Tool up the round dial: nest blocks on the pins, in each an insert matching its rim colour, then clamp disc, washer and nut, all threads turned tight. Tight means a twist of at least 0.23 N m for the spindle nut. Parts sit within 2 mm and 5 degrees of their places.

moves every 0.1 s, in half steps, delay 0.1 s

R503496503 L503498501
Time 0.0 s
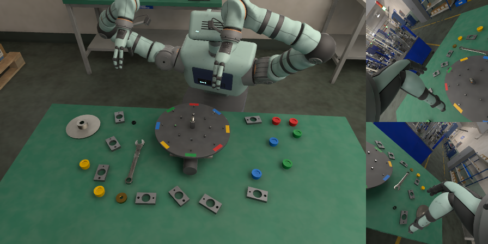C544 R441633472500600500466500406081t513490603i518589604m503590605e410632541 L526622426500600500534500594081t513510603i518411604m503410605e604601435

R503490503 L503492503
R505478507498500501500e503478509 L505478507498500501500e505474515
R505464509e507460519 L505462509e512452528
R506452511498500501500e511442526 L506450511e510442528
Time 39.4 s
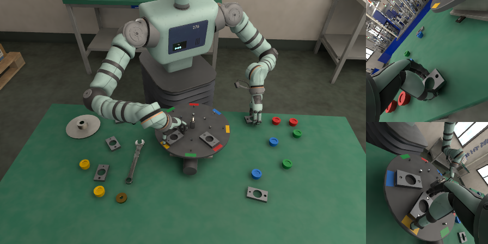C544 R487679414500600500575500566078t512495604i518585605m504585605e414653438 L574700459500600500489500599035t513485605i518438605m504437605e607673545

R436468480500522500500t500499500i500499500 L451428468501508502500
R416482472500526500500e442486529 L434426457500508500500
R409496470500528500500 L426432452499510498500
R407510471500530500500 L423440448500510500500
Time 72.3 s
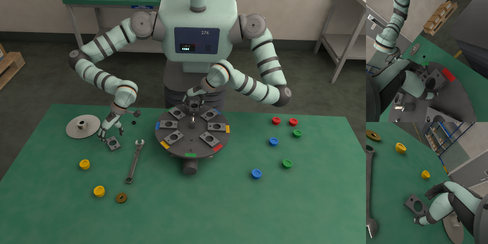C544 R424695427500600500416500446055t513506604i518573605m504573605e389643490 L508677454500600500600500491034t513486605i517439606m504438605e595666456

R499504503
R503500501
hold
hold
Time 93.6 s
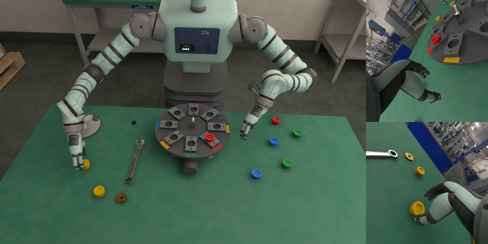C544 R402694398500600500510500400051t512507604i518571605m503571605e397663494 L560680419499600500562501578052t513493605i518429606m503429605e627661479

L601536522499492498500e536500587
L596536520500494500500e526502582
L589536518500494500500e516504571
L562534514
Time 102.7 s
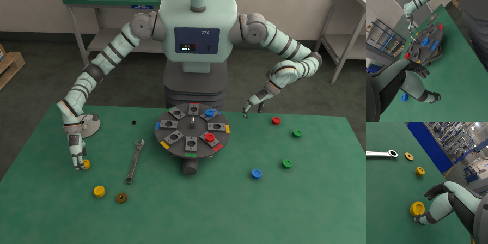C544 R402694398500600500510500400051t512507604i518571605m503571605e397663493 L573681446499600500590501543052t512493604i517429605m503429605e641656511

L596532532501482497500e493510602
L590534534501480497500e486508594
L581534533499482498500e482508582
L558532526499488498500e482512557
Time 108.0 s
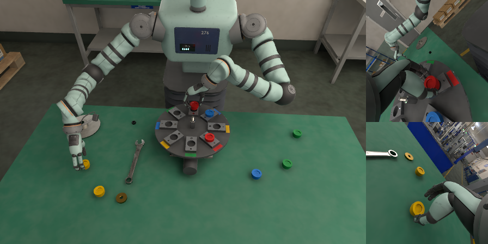C544 R402694398500600500510500400051t512507604i518571605m503571605e397662493 L507674453500600500600500509028t513483605i518441605m504442605e597661453

hold
hold
L505498502
hold
hold
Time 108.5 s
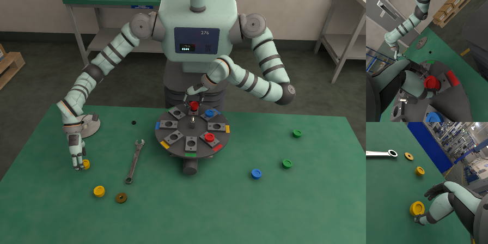C544 R402694398500600500510500400051t512507604i518571605m503571605e397663493 L508674453500600500600500509028t513483605i518441605m504442605e597661454

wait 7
L500500500
L498502501
L499502503
L501502502
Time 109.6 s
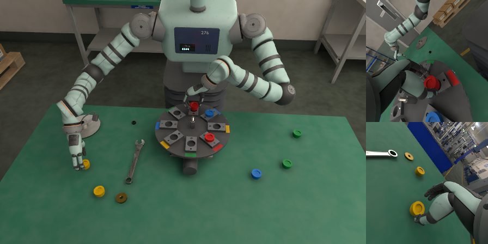C544 R402694398500600500510500400051t512507604i518571605m503571605e397663493 L507675453500600500600500509028t513483605i518441605m504442605e596662454

L503504501
L503506503
L503508503
L503508501
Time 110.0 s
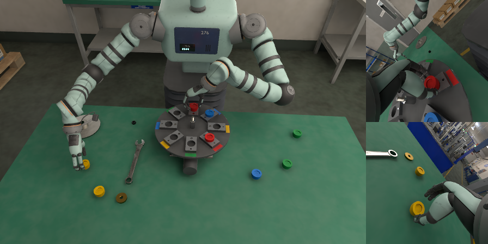C544 R402694398500600500510500400051t512507604i518571605m503571605e397663493 L507677453500600500600500509028t513483605i518441605m504442605e597663455

L503506501
L501504502
hold
hold
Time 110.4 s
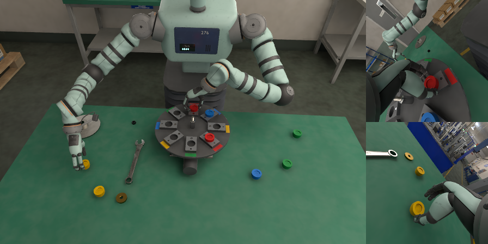C544 R402694398500600500510500400051t512507604i518571605m503571605e397662493 L507678453500600500600500509028t513483605i518441605m504442605e597664456

R501510504t501502500i500497500m501498500 L503498501t502483496i499511497m500506498
R500522506t501505500i500494500m501495500 Lt501493499i499504499m500502499
R500522506m500495500 Lt500501500i500499500m500499500
R501516504t500505500i500495500m500495500 Li500499500
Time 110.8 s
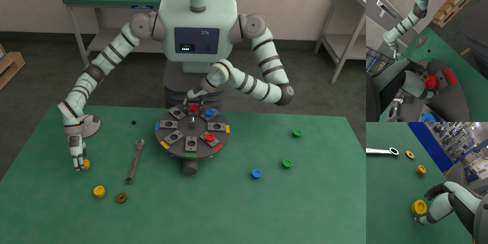C544 R402697399500600500510500400047t513509604i518568605m504569605e397664494 L507678453500600500600500509029t514483605i518441605m504442605e597664456

R503508501t500504500i500495500m500495500 Lt499501500i500498500m500498500
Rt500504500i500495500m500495500 Lt500502500i500498500m500497500
Rt500504500i500495500m500495500 Lt499505500i500495500m500493500
Rt500504500i500496500m500495500 L501496504t499507500i500492500m500488501
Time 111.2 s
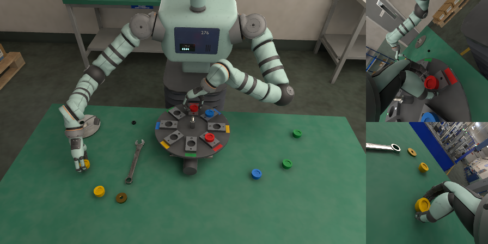C544 R402700399500600500510500400034t513514605i518561605m504562605e398665495 L507678453500600500600500509034t514486605i518438606m504440605e597664456

Rt500499500i499500500m500495500 Lt499504500m500488500
Rt500499500i500501500m500498500 Lm500494500
Rt500508498i500495499 Lm500500499
Rt501517497i500490498m500497499 Lm500502500
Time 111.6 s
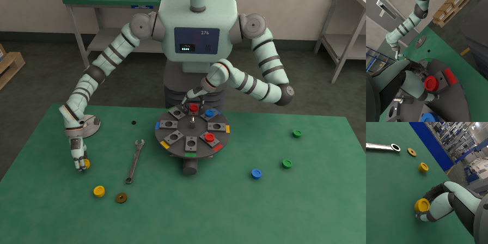C544 R402700399500600500510500400033t513514605i518560605m504558605e398665495 L507678453500600500600500509049t513491605i518431606m504428605e597664456

Rt501513498i500493499m500498499 Li499500500
Rt501513497i499492498m500496498
R503492503t501514497i499491498 L503494501t500502500i500498500m500499500
R508478504i499490497m500494498 L506480500
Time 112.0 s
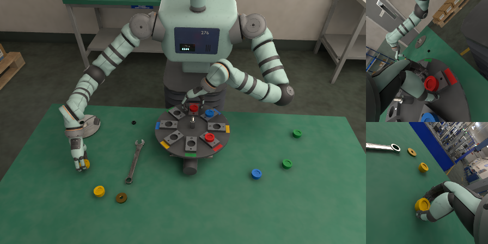C544 R402700399500600500510500400030t513517604i518559605m503559605e398665495 L507678453500600500600500509048t512491605i518431606m504430605e597664455

R515462506500498500500 L516466497500498500500
R542452511500490500500 L542464487500492500500
R572448517500482500500e501496496 L572468475500486500500e566476519
R588452522500478500500t501516497i500490498e504500492 L590480473500482500500e580484540
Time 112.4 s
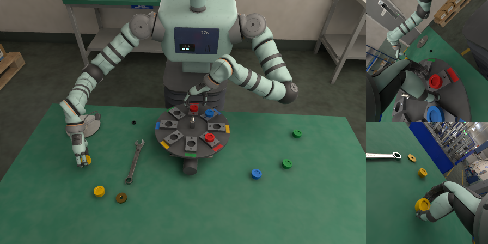C544 R406694400500600500513500401029t513517604i518559605m503559605e396663495 L511672451500600500599500512051t512492605i518429606m504429605e601659454

R595458524500476500500t501518496i500488497m501494498e505500490 L598494472500482500500e586486553
R598464525499476498500t501520495i500487497m501493498 L598502472500482500500e584488564
R599466523501478497500t501521495i499486496 L599506474500482500500e578488572
R597464523502478499500 L598510477499482498500e572490579
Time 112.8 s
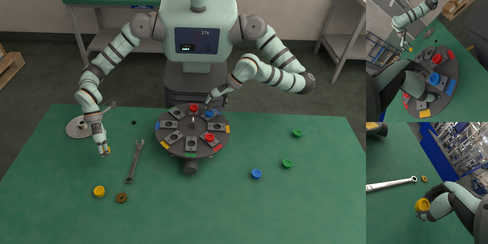C544 R426685405500600499530500404029t513517604i518558605m504559605e397663493 L532671445499600500597501526051t512493605i518429606m504429605e620656465

R598464525502476499500 L598516479499482498500e560490581
R598464525499476498500 L600520482499482498500e552492583
R600466525499476498500 L598522485499482498500e544494584
R597466523502478499500 L597524486500482500500e535496581
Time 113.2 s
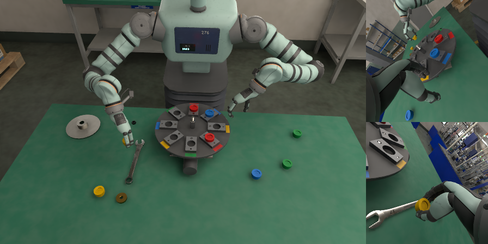C544 R450677410500600500547500412029t513517604i518558605m504559605e401661485 L556675439499600500592501540051t512493605i518429606m504429605e637653489

R595464524502478499500 L597526487500482500500e525498578
R595464524499476498500 L599526491499480498500e517500573
R595464524499476498500 L599524493499480498500e511502568
R595466524501478497500 L598526496499482498500e506506561
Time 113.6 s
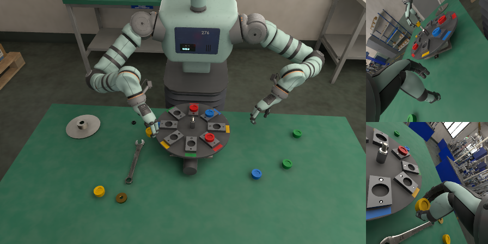C544 R469671414499600500560500420029t513517604i518558605m504559605e407659477 L575680436499600500586501551051t512493605i518429606m504429605e641653502

R595466524500478500500 L599526498501482497500e502508554
R595466524500478500500 L599526499501482497500e498510549
R593466525499478498500 L598526502499482498500
R593472525501476497500 L592526504499482498500
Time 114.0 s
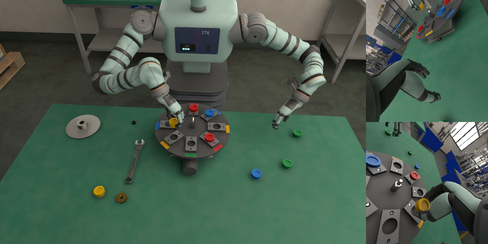C544 R491664419499600500573501432029t513517604i518558605m504559605e418655465 L597686435499600500578500562051t512493605i518429606m504429605e642654515

R593480525499476498500e570490463 L582526505499484498500
R593504523499478498500e574510476 L559526505501488497500
R588530522499478498500e573526490 L533524503
R582544522499478498500e566534500 L513516502
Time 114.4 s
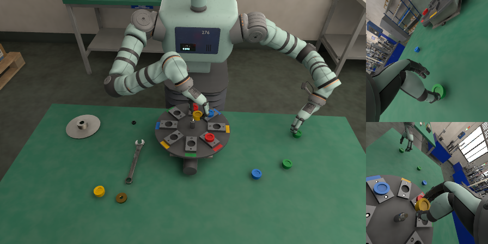C544 R513661424500600500584500446029t513517604i518558605m504559605e432653457 L615692436500600500571500571051t512493605i518429606m504429605e640656522

R570546520499480498500e560534507 L503506503500500500500
R548542515499488498500 L499500503
R525534510 L497498503
R508516506
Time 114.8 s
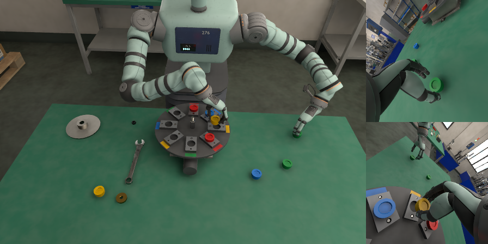C544 R529672428500600500591500458029t513517604i518558605m504559605e445661458 L617695436500600500570500571051t512493605i518429606m504429605e640658522

R501504502
hold
hold
Rt503521495
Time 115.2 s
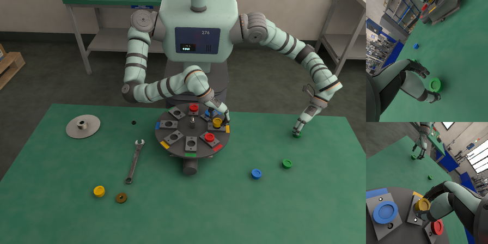C544 R530674428500600500591500458029t513517604i518558605m504559605e446661459 L617695436500600500570500571051t512493605i518429606m504429605e640658522

hold
R494496502 L496496501
R492498503 L494496502
hold
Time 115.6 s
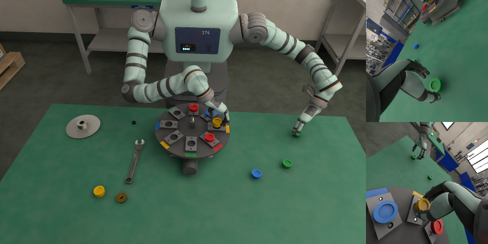C544 R529674428500600500591500458029t514517605i518558605m504558605e445662459 L617695436500600500570500571051t512493605i518429606m504429605e640658522

hold
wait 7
R500502500
R500506500
R501506502
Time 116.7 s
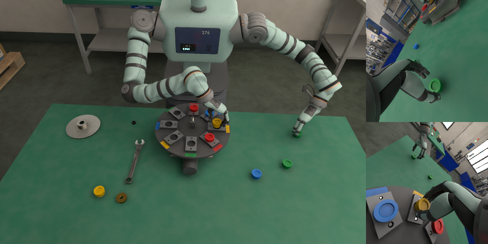C544 R529675428500600500591500458029t514517605i518558605m504558605e445662459 L617695436500600500570500571051t512493605i518429606m504429605e640658522

R499506503t501521494
R499506503
R499506503
R499508503
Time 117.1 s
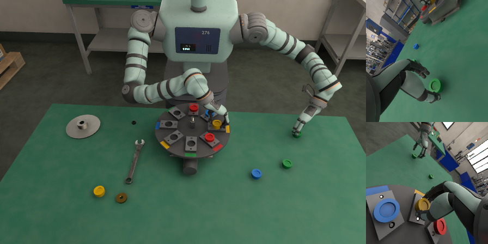C544 R529677428500600500591500458029t513517604i518558605m504558605e445663460 L617695436500600500570500571051t512493605i518429606m504429605e640658522

R497506503
hold
R498498501
hold
hold
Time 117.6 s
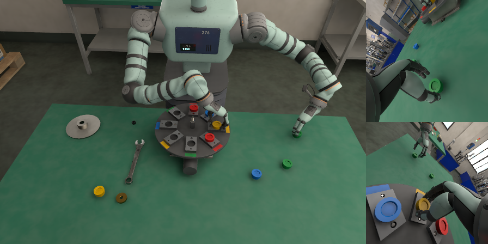C544 R529678428500600500591500458029t513517604i518558605m504559605e445664460 L617695436500600500570500571051t512493605i518429606m504429605e640658522

Rt500515497i500490498m500495499 L498508501t500498500i500503500m500503500
R499496503t500504500i500497500m500499500 L501522502t500496500i500504500m500505500
Rt500499500i500501500m500501500 L501522502i500505500
Rt500499500i500501500m500501500 L499516503t500496500i500505500m500505500
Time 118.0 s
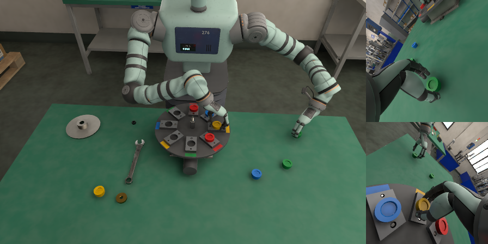C544 R529678428500600500591500458030t513516605i518559606m503559605e445664460 L617698436500600501571500571046t513490605i518432606m504433605e639659523

Rt500499500i500502500m500502500 Lt500496500i500505500m500505500
Rt500498500i500502500m500502500 L498500501t500496500i500505500m500505500
Rt500494500i499507500m500507500 Lt500496500i500506500m500505500
Rt500493500i499508500m500508500 L499496503t500496500i500506500m500505500
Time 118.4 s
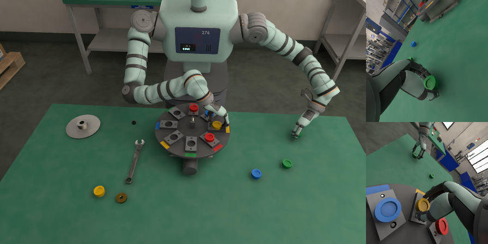C544 R529678428500600500591500458037t513513605i518563606m503563606e445664460 L617700436500600500570500571034t513486605i518438606m504439605e638661523

Rt500496500 Lt500495500i500506500m500505500
Ri500503500 Lt500500499i500501500m500505500
Lt500494499i499504499m500501500
Lt501485497i499509498m500502499
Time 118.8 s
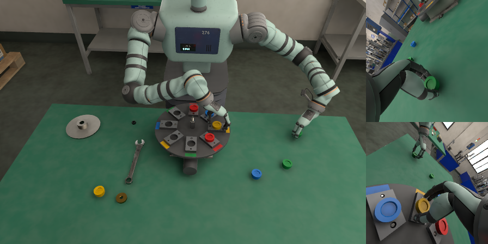C544 R529678428500600500591500458047t513509605i517569606m503569605e445664460 L617700436500600500570500571032t513486605i518441606m504442606e638661523

Lt502477495i499513496m500504498
Li500514496m500506498
R496494501t500498500i500502500m500502500 L496494501t502478494i500515495m500508497
R494478500500502500500 L492478501
